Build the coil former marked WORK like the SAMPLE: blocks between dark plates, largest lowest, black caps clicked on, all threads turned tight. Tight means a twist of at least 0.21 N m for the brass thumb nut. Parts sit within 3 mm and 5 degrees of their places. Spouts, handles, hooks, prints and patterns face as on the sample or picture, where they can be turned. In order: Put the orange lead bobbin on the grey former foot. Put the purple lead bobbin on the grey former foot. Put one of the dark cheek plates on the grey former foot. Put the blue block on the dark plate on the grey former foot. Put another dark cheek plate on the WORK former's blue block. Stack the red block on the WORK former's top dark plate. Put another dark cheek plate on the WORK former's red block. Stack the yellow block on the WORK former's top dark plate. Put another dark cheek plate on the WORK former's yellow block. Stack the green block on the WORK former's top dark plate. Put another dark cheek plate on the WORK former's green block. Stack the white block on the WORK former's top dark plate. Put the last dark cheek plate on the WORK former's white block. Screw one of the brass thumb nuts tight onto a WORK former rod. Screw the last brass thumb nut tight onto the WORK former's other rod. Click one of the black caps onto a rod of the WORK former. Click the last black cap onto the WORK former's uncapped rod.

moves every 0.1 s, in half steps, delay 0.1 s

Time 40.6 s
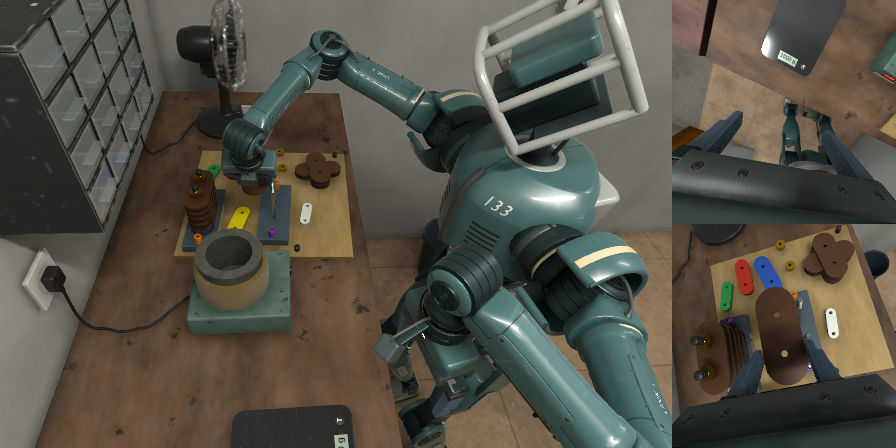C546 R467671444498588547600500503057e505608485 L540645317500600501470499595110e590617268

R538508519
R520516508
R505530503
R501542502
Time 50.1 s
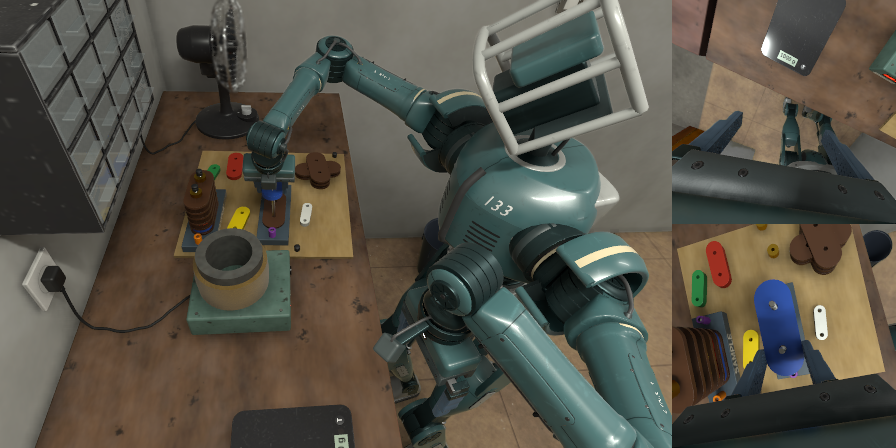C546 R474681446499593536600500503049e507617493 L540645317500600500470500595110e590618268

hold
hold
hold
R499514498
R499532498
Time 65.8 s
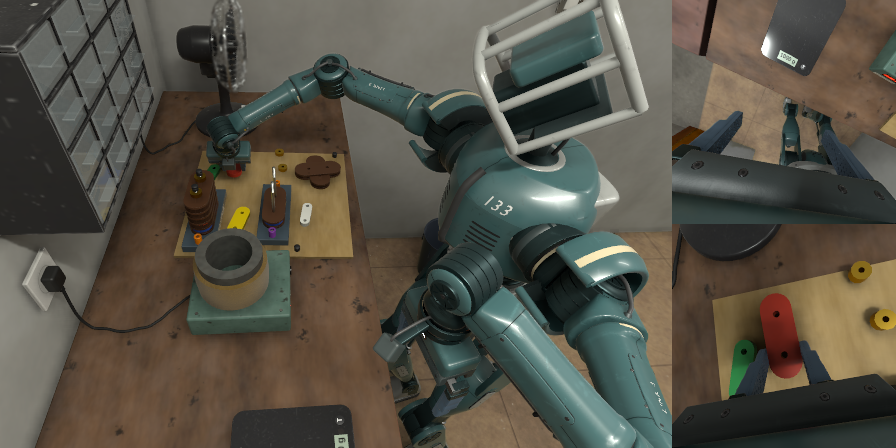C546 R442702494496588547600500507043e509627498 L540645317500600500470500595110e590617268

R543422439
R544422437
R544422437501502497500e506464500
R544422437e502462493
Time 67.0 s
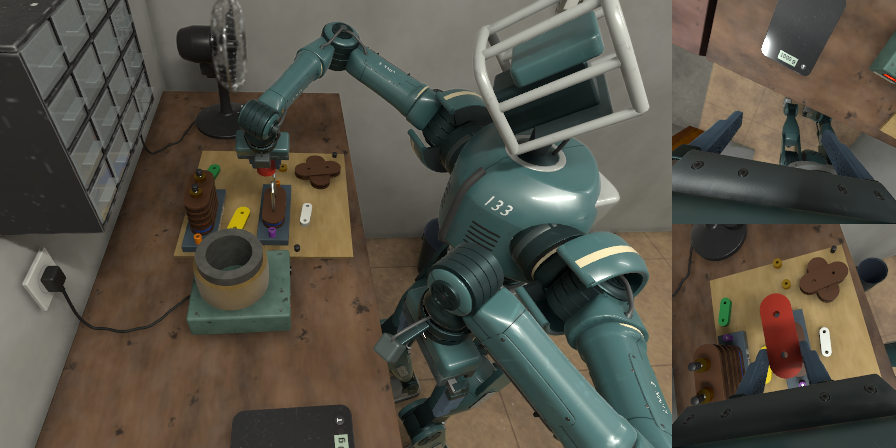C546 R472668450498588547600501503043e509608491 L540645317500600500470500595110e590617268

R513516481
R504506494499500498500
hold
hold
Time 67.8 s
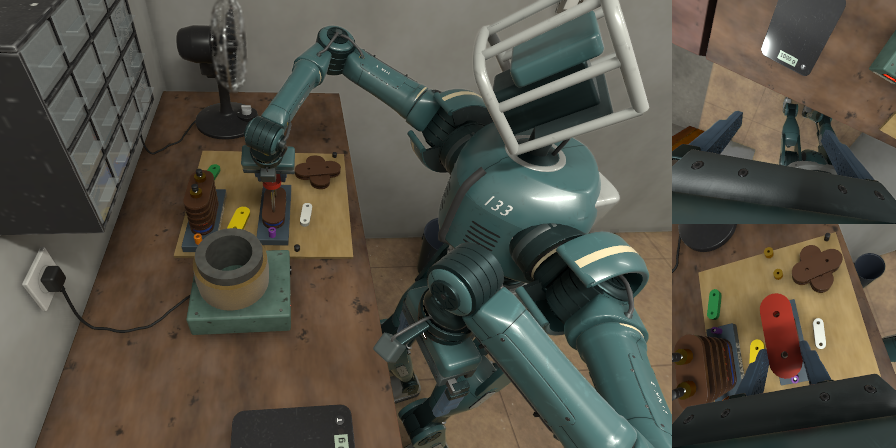C546 R474676448499588547600500503043e507610489 L540645317500600500470500595110e590617268

R500542500
R500532500498498501500
R500516500
hold
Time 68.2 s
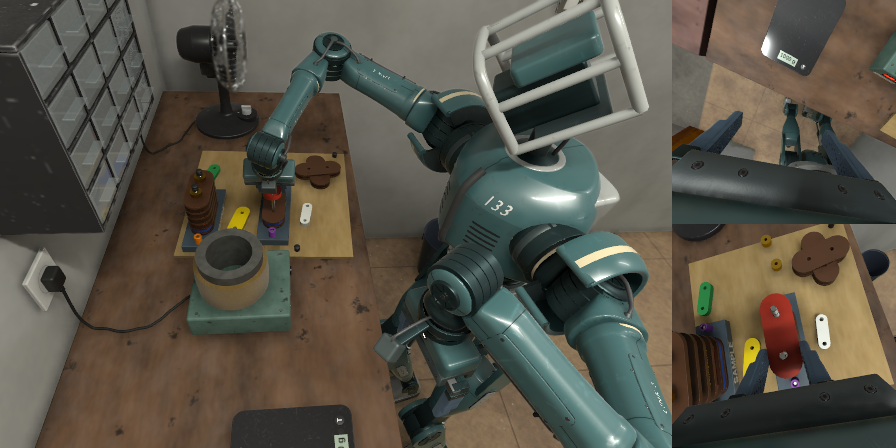C546 R474681448498589546600500504043e506613489 L540645317500600500470500595110e590617268

R500500500
hold
R500504500
R500520500
R500540500
R498558501
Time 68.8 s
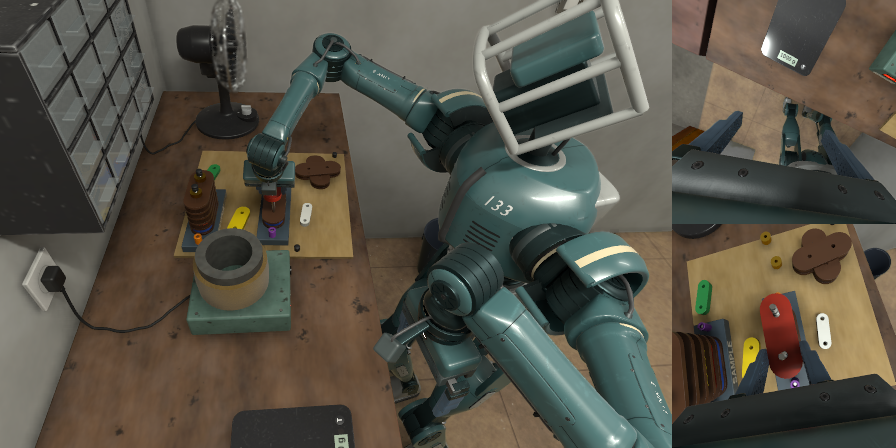C546 R474684448498589546600500504043e505615488 L540645317500600500470499595110e590617268

R498566501
R499554498
R499532498500500500513e496504493
R498514501e499496496
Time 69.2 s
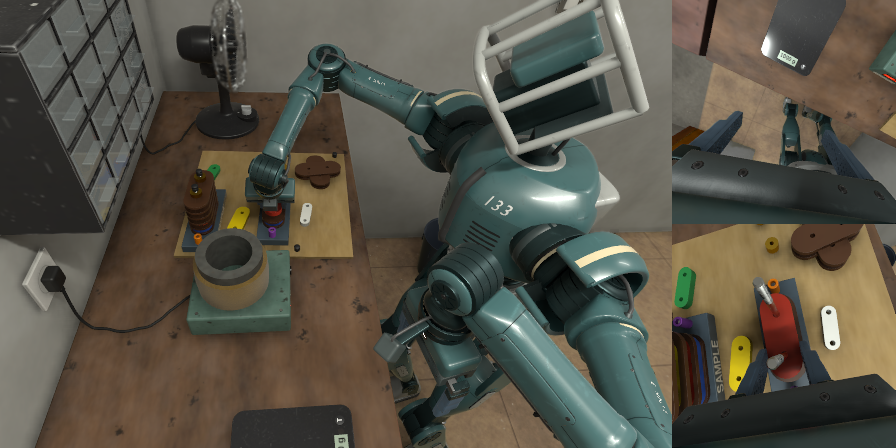C546 R474696448499589546600500504043e503619487 L540645317500600500470500595110e590618268

Re499498498
hold
hold
hold
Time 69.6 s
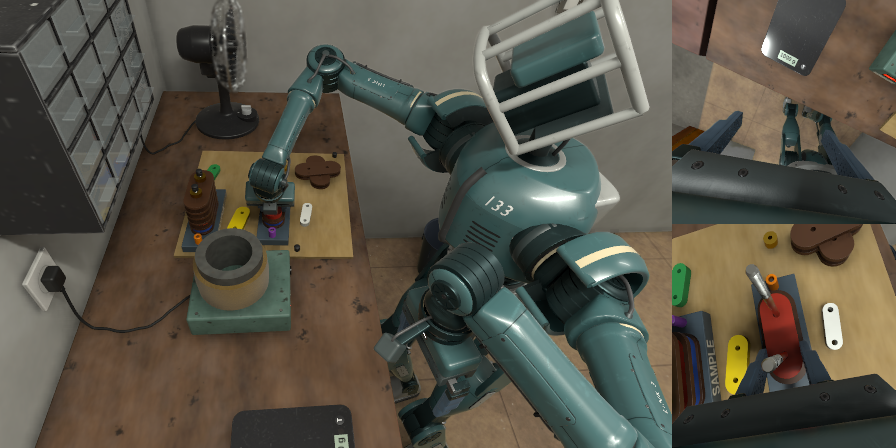C546 R474697448499589546600500503049e503619486 L540645317500600500470500595110e590617268

R500500500
hold
hold
hold
R500482500500496500500
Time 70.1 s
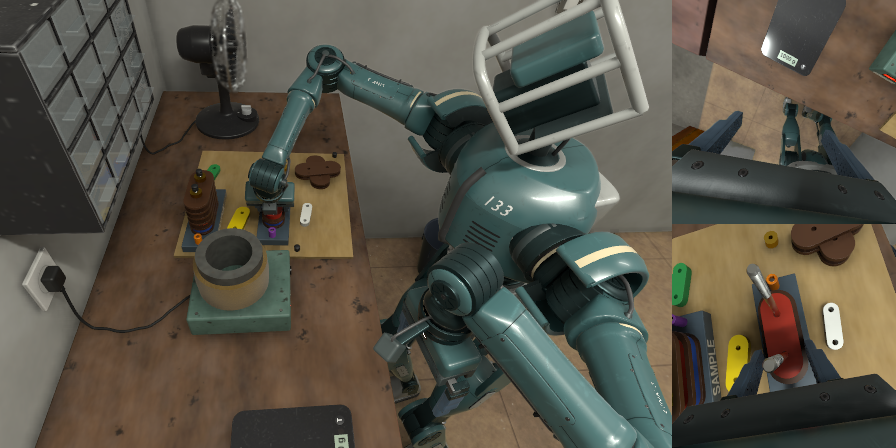C546 R474697448499589546600500503056e503619486 L540645317500600500470500595110e590618268

R500464500500492500500
R497450499500480500500
R497444499500466500516
R498440501500460500500
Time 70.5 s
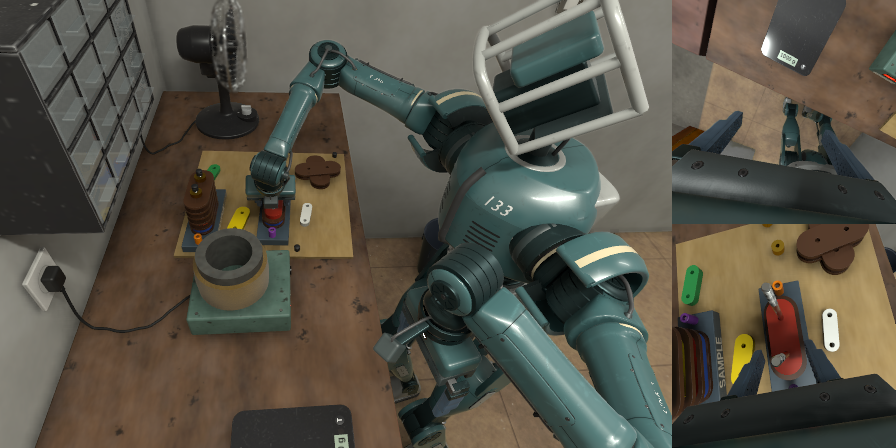C546 R473689448493589546599500514057e506615489 L540645317500600500470500595110e590618268

R499440503500460500500
R500444506502460499500
R504452511502460499500
R508460516500460500500
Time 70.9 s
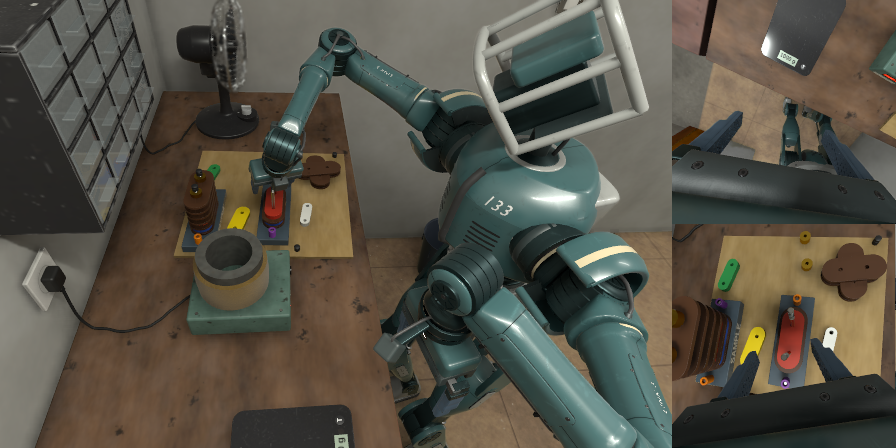C546 R473676449478588541588500547072e511611496 L540645317500600501470499595110e590618268

R511466521500458500500
R515472527500458500500
R518478530500460500500e549512553
R522484535500460500500e557522557
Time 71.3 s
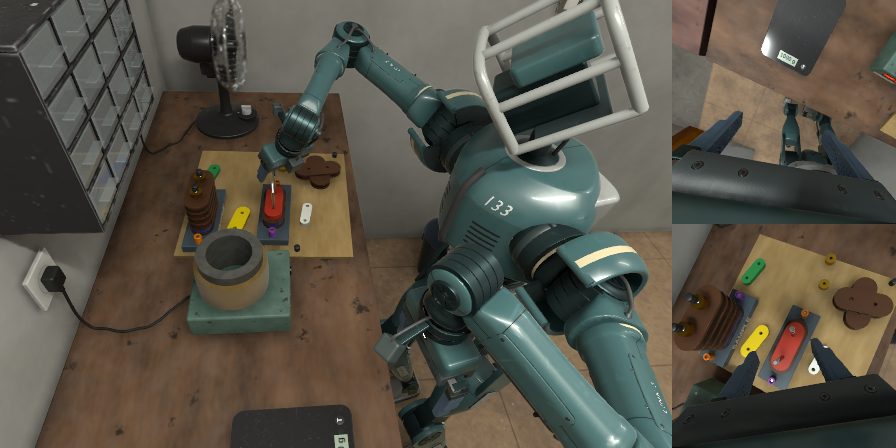C546 R476669455466589532570500572072e521612508 L540645317500600501470499595110e590617268

R526490540502460499500
R530496545502460499500
R530500547500458500500
R530502547500458500500
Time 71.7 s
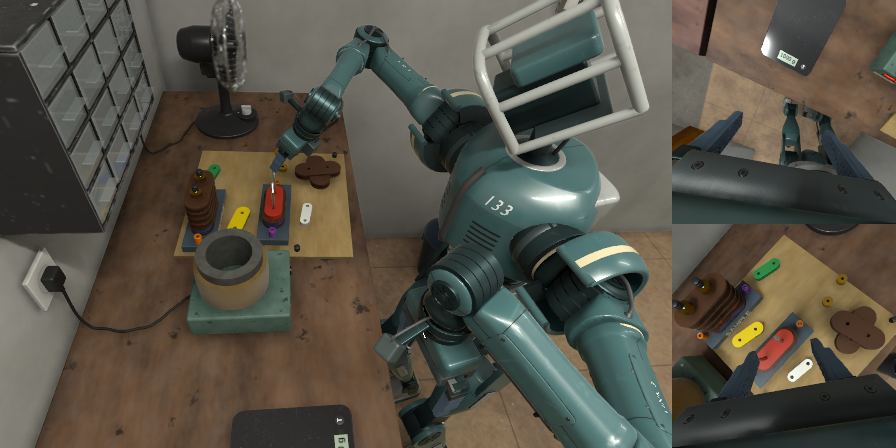C546 R482667464458588521545500589072e537624521 L540645317500600501470499595110e590617268

R531502549500460500500
R533502548502460499500
R535504547502458499500e598594516
R536508551500458500500
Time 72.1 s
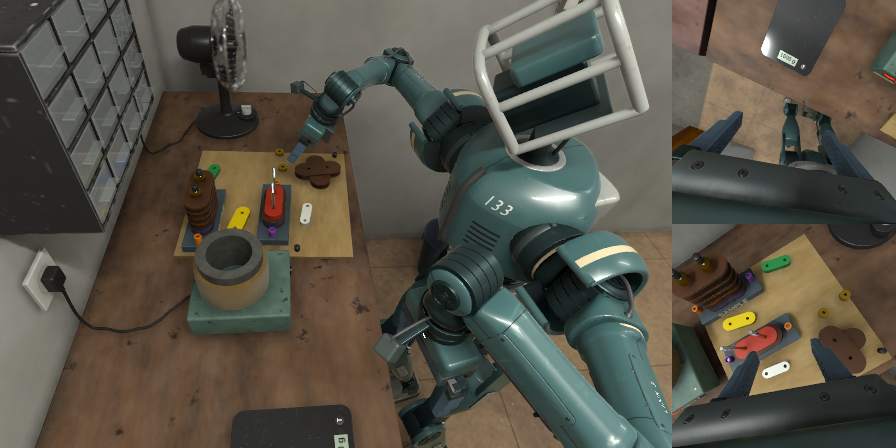C546 R490668475453588507516500599072e558643528 L540645317500600501470499595110e590618268

R537516555500458500500
R541532560502460499500
R542550562502464499500e611576465
R539568559500474500500e608564457
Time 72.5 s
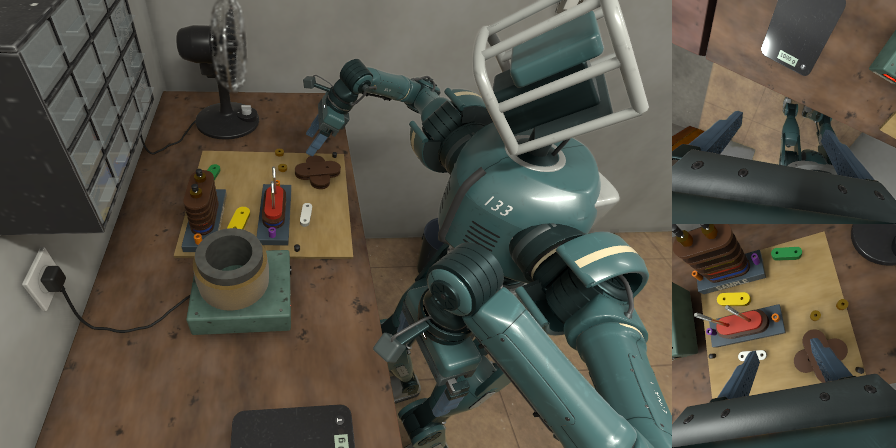C546 R497672486453588495490500600072e582661523 L540645317500600501470499595110e590617268

R535582554500484500500e599542456
R530588547e595504468
R527586542500498500500e583468483
R522568533e557456494
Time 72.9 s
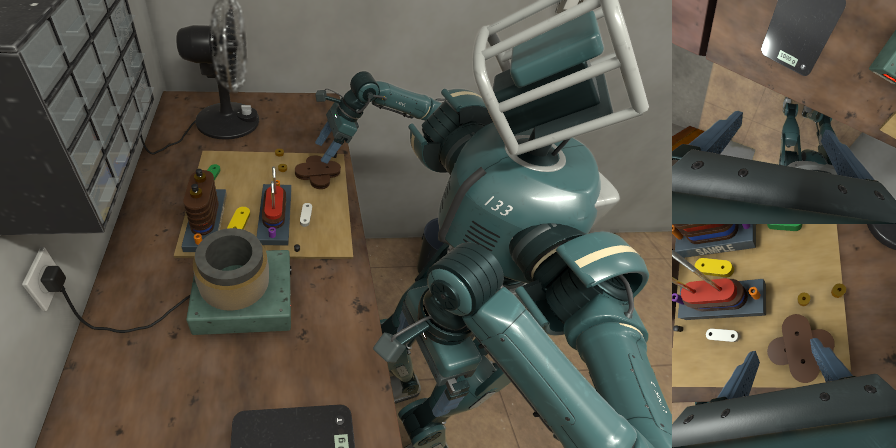C546 R505692498454588490480500598072e602663516 L540645317500600501470499595110e590617268

R514546523e534462499
R506524511e514472504
Re504478507
Re501480508
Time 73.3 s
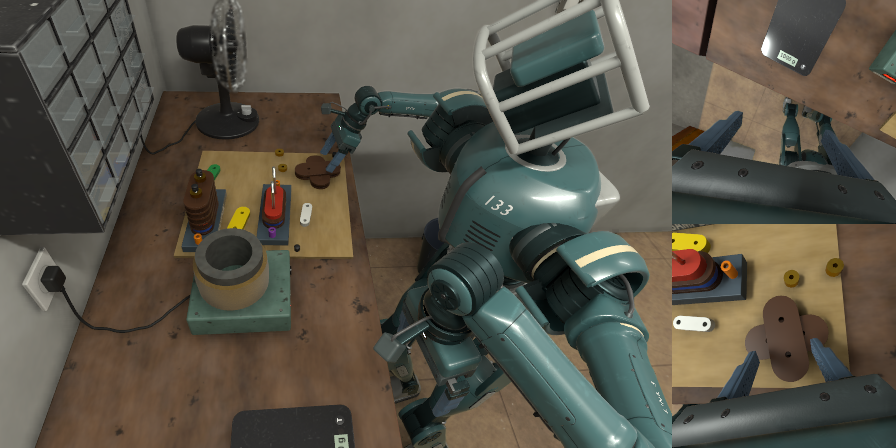C546 R507699502454588491480500598072e607656517 L540645317500600500470500595110e590618268

hold
Re499488504
hold
hold
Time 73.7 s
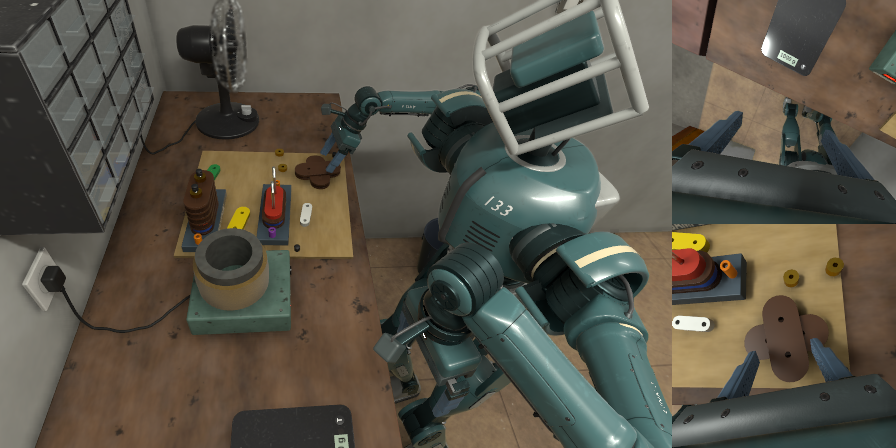C546 R507698502454588491480500598072e607654518 L540645317500600500470500595110e590617268

R500500500
R500502500
R501510502
R502520506500502500500e503490501
R502524506e502480506
